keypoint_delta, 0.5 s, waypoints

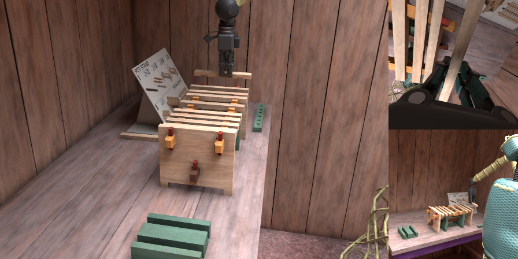R 124 364 1403, 3 99 13, 23 -13 96, 23. Base. Camera 621, 0 40 92, 100 0 0

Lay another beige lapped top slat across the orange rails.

R463492356508496536497500492 B500500500
